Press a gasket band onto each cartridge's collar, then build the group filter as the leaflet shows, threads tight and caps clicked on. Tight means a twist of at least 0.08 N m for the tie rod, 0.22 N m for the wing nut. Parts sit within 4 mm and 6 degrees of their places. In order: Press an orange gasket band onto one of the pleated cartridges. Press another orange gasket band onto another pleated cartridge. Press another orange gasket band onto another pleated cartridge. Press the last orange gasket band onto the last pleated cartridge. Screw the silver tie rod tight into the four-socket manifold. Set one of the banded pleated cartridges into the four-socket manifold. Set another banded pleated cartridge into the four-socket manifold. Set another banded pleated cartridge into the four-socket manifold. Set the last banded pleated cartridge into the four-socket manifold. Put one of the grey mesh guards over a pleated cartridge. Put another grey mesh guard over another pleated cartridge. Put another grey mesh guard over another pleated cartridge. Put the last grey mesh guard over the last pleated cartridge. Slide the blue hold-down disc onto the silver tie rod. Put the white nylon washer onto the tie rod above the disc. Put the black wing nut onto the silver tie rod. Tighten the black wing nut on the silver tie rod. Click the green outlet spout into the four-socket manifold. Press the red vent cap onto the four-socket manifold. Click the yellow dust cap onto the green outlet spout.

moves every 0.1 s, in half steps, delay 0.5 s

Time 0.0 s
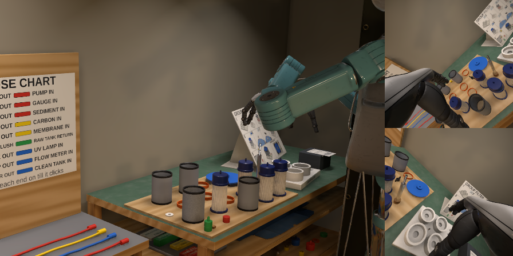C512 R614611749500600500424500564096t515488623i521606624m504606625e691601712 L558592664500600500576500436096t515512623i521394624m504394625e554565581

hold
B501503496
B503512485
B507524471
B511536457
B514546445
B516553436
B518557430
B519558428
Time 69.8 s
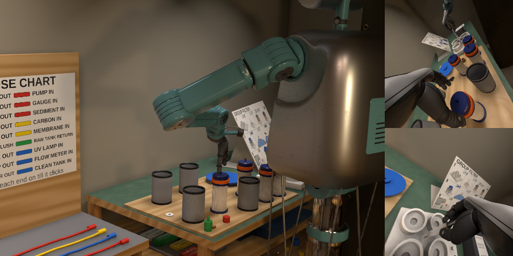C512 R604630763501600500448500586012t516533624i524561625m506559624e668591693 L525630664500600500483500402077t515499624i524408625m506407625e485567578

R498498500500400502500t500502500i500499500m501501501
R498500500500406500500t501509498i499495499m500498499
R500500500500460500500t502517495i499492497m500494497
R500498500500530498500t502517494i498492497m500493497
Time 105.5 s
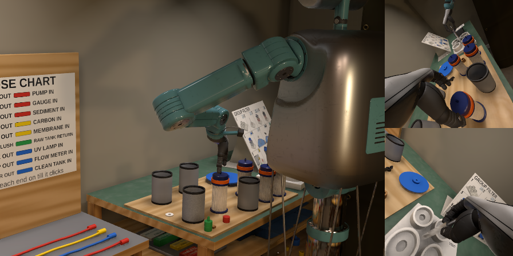C512 R604631763500600500424500565007t514535624i523558625m506557624e676581700 L525630664500600500483500402077t515499624i524408625m506407625e485567578

R498498502500564498500
R498498502500564498500
R500498502500564498500
R500498502500562498500t508519493m500492496
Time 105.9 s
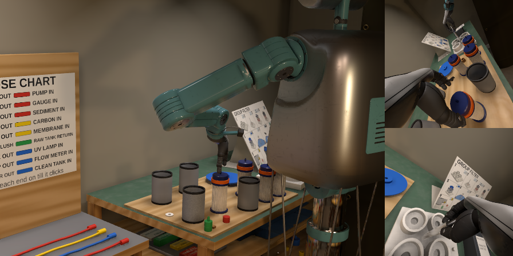C512 R604631763499600500460500592007t514535624i523558625m506557624e672587696 L525630664500600500483500401077t515499624i524408625m506407625e485567578

R500498502500550498500
R500498502500534498500
R500498502500524498500
R500500500500500500500t511519494
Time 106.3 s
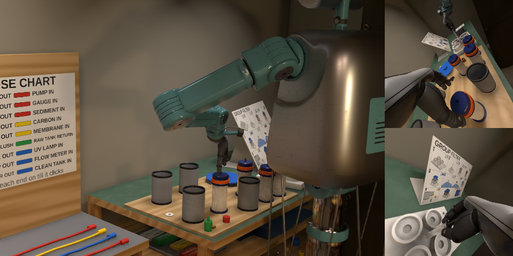C512 R604631763499600500504500600007t511535624i523557625m506557625e661592693 L525630664500600500483500401077t515499624i524408625m506407625e485567578

hold
hold
Rt512519493
hold
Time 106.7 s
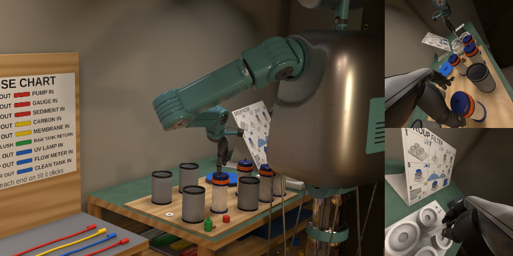C512 R604631763500600500533500595006t510536624i523557625m507557625e651594692 L525630664500600500483500401077t515499624i524408625m506407625e485567578

hold
R500498500500512500500
R502498500500528498500t513518493
R502496502498528498500
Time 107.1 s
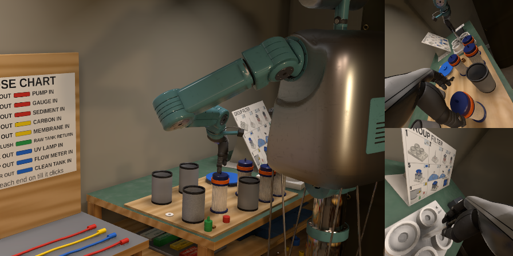C512 R604631763499600501532500595006t511536624i524557625m507558625e651594692 L525630664500600500483500402077t515499624i524408625m506407625e485567578

hold
R502496502500504500500
Rt514519493m499491495
hold
R500498502500494500500t509513496i499495498m499494497
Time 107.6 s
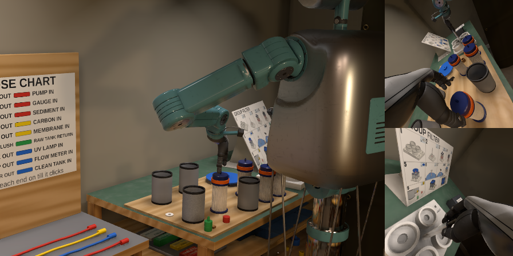C512 R604631763500600500541500591006t511536624i524557625m507558625e649594692 L525630664500600500483500401077t515499624i524408625m506407625e485567578

R500498502500472500500t502503500i500499500m500499500
R500496502500458500500t500499500i500501500m500501501
R502498500500468500500t500499500i500502500m501502501
R500500500t500499499i500502500m500503500
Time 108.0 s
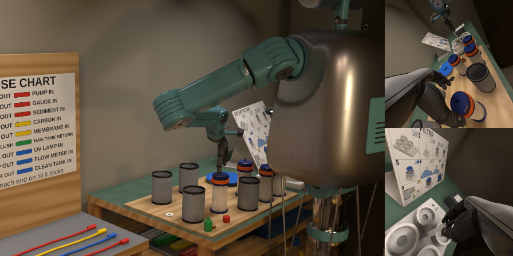C512 R604631763500600500546500589006t512536624i524557625m507557624e647594692 L525630664500600500483500401077t515499624i524408625m506407625e485567578

Rt500499499i500502500m500504500
Rt501495500i500505500m500506500
Rt502494500
Rt502496500m500504500
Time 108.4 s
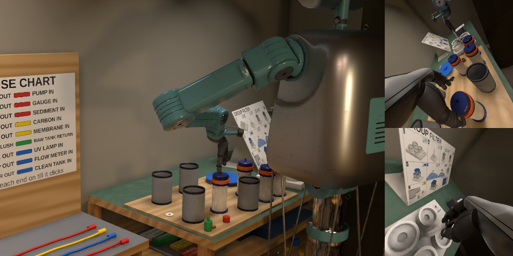C512 R604631763500600500531500595009t512534625i524558625m506557624e651594692 L525630664500600500483500402077t515499624i524408625m506407625e485567578

Rt502499500
hold
hold
Ri499501500 L500516500
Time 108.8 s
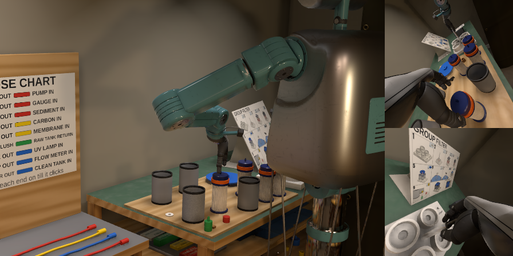C512 R604631763500600500526500597015t512531624i524561625m507561625e653594692 L525630664500600500483500401077t515499624i524408625m506407625e485567578

L500536500
L500556498
L502568498
L502566500
L500558500
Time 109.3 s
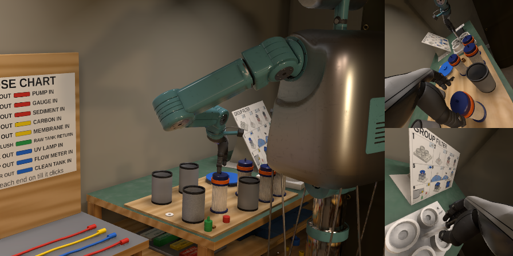C512 R604631763500600500526500597022t515528624i524565625m507565625e653594692 L525630664500600500483500402077t515499624i524408625m506407625e485567578

L500538498
hold
hold
Lt500499500i500502500m500501500
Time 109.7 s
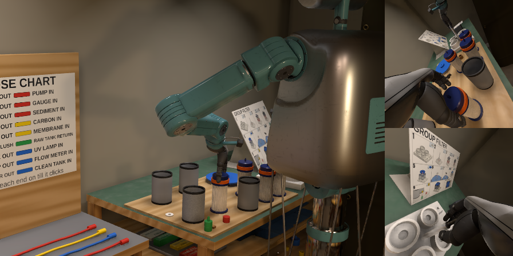C512 R604631763500600500526500597022t515528624i523566625m507565625e653594692 L525638664500600499483499402077t515499624i524408625m506407625e488572579

Lt500493500i500508500m500507500
Lt500488500i500513500m500512500
Lt500488500i500513500m500512500
Lt500489500i500510500m500512500
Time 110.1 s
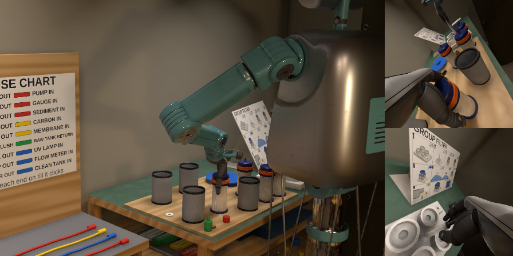C512 R604631763500600500526500597022t515528624i523566625m507565625e653594692 L525649664500600500483500402077t515499624i524408625m506407625e490575579

Lt500496500i500505500m500505500
Lt500502500i500501500
Lt501495499i500503500m500502499
Lt501486498i499506499m500505498
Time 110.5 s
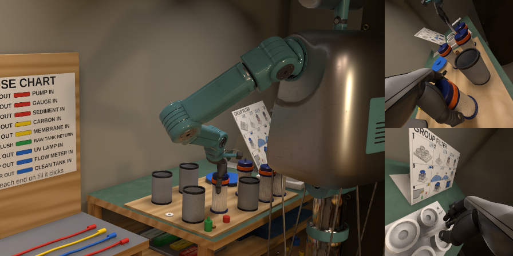C512 R604631763500600500526500597022t515528624i523566625m507565625e653594692 L526648664500600500483500401059t515491624i524418625m506416625e490575579

Lt501481497i499509499m500507498
Lt501483498m500507498
Lt501482497i499511498m500510498
hold
hold
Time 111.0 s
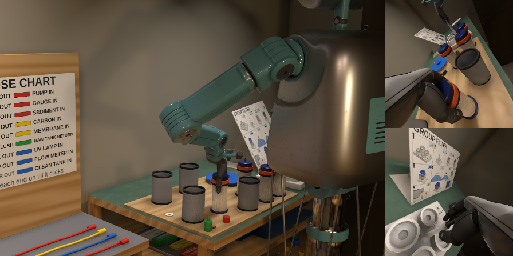C512 R604631763500600500526500597022t515528624i523566625m507565625e653594692 L526648664500600500483500402050t515487624i524423625m506422625e490575579

R500474500 L500476502500498498500
R500444500 L498448502498494492500
R502418502493500508500 L495420505493482479500
R502406502485502518500e501476531 L493402508490472465500
R500394502476502530500 L494394511489466457500
R496390499468502542500 L493392516488466455500e475452499
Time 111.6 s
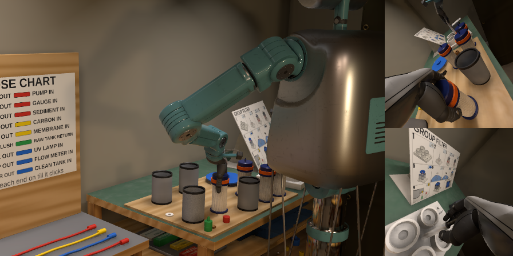C512 R604631763500600500526500597022t515528624i523566625m507565625e653594692 L525648664500600500483500401046t515484624i524423625m506423625e490575579

R486392493463502547500 L493394522488466455500
R479396488463502547500t500496500i500503500m500504500 L491396526488464455500
R470404484465502545500t500491500i500509500m500509500e476458538 L493400532488464455500
R460412478465504545500t500486500i500514500m500514500e503454540 L494400536488466455500
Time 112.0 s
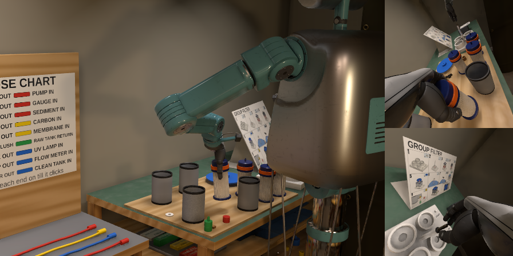C512 R604619763496600497526504597022t515528624i523566625m507565625e653591696 L525636664510599497491498400046t515484624i524423625m506423625e486569578

R451422472465504545500t500483500i500517500m500517500e509462531 L494402540488466455500
R443430465465502545500t500482500i500518500m500518500e494476518 L495406544488466455500
R436438461465502545500t500486500i500513500m500514500e490488508 L494410548488466455500
R431440458467504544500e495494505 L493412553489464457500
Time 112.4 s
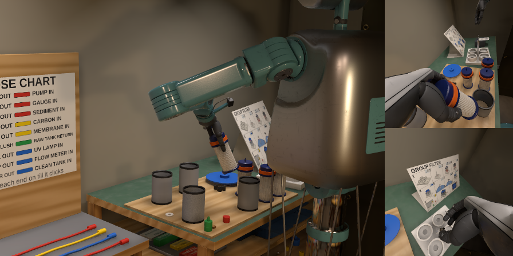C512 R600593761463589473521536591023t515528624i523566625m507566625e647584703 L525611669545589496517487402046t515484624i524424625m506423625e482561578

R429442458468504540500e499496504 L494412557491464457500
R429442458471502537500e501494506 L496414558491464457500
R429440458478502529500e502486510 L496416558488466455500
R429438458482502522500e499480513 L498416558488466455500
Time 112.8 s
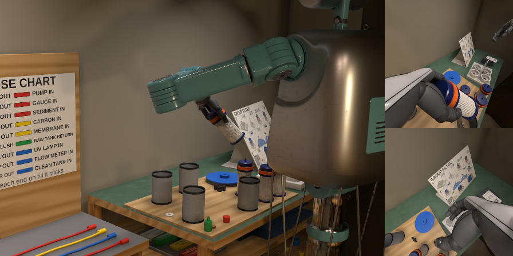C512 R590575755438564454506562578060t515509624i523585625m507585625e647577710 L525590677571570504534471411046t515484624i524424625m506423625e481557582

R429438456486502519500e477482509 L498416558489464457500
R427440457486502519500 L500416557489464457500
R427440457485502518500 L500416557491464457500
R431442458487502517500 L500420555491466459500
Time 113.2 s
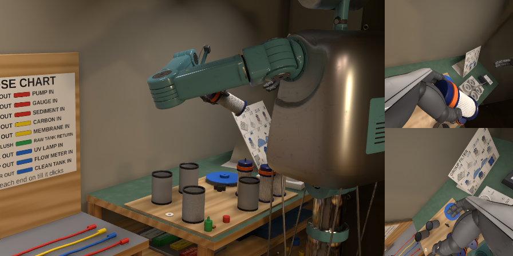C512 R574561745423532445487577562076t515501624i523592625m507593625e646575711 L525571689587546520543451424046t515484624i524424625m506423625e480554590

R445452465491500514500 L499434543493472467500
R462468476492500510500 L501452531494480475500
R481482488 L501476516497490486500
L501492506
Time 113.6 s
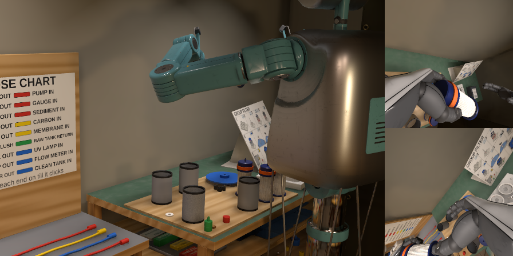C512 R559548736419513443476581554076t515501624i523592625m507593625e641572712 L524552702590520539542432440046t515484624i524424625m506423625e481551600

hold
hold
hold
R481502488500502500500
